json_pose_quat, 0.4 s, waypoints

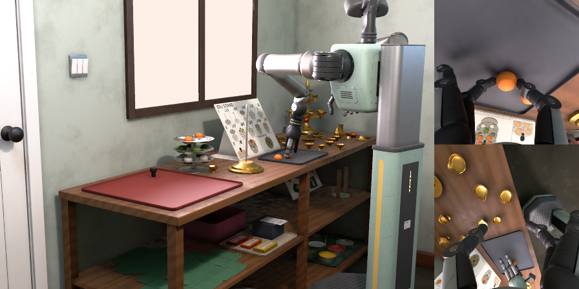R 489 -386 201, -1 0 -100, -100 0 1, 69, tips 0 -44 145, 23 102 129, 0 43 146, -23 100 131. L 477 6 25, 17 12 -98, -58 82 0, 33, tips 0 26 145, 23 -95 135, 0 -25 147, -23 -95 136. Base. Camera -1314 1949 532, 76 -63 -17, -64 -77 0
{"right": {"position": [0.489, -0.386, 0.201], "rotation": [0.004, 0.706, -0.708, -0.002], "gripper": 0.069, "thumb": [0.000, -0.044, 0.145], "index": [0.023, 0.102, 0.129], "middle": [0.000, 0.043, 0.146], "ring": [-0.023, 0.100, 0.131]}, "left": {"position": [0.477, 0.006, 0.025], "rotation": [0.098, -0.300, 0.948, 0.032], "gripper": 0.033, "thumb": [0.000, 0.026, 0.145], "index": [0.023, -0.095, 0.135], "middle": [0.000, -0.025, 0.147], "ring": [-0.023, -0.095, 0.136]}, "base": [0.000, 0.000, 0.000]}

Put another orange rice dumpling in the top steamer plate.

{"right": {"index": [0.023, 0.102, 0.130], "middle": [0.000, 0.043, 0.147], "ring": [-0.023, 0.103, 0.128]}, "left": {"position": [0.479, 0.012, 0.050], "rotation": [0.096, -0.298, 0.949, 0.031], "gripper": 0.017, "thumb": [0.000, 0.020, 0.144], "index": [0.023, -0.094, 0.136], "middle": [0.000, -0.017, 0.145]}}
